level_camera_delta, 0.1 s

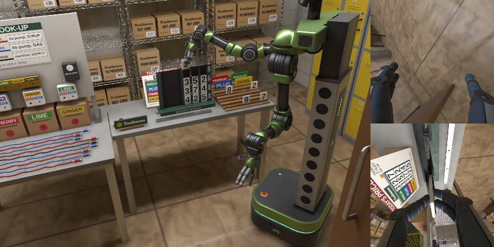R -34 666 2038, -39 91 -15, 30 -3 -95, 1, tips 0 -10 145, 12 9 147, -12 9 146. L 252 1067 1221, -38 81 -45, 52 59 62, 126, tips 0 75 145, 12 -74 147, -12 -74 147. Base. Camera 1760, -3 49 87, 100 6 0

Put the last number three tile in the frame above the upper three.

R500516500500500500499t500508497i500492497m500494497 L500500500 B500500500
